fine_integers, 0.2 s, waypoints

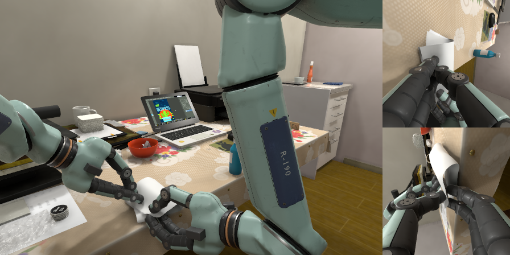R 571 29 30, 96 6 -26, -27 13 -95, 0, tips 0 -11 175, 15 9 177, -15 9 177. L 658 18 67, -13 -76 -64, -10 -63 77, 0, tips 0 -23 174, 15 -25 191, -15 -27 191. Camera 238 325 362, 60 -75 -29, -78 -63 1
57130,2909,3021,-13180,14323,-9380,0,0,-1058,17541,1517,900,17718,-1517,895,17711,65850,1809,6653,22605,-1878,-907,0,0,-2255,17439,1517,-2458,19124,-1517,-2650,19150

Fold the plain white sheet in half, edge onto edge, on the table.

57110,2836,3096,-13092,14383,-9358,0,0,-1092,17520,1517,917,17702,-1517,836,17686,65835,1795,4967,22629,-1866,-881,0,0,-4603,15646,1517,-1471,19023,-1517,-1596,19044
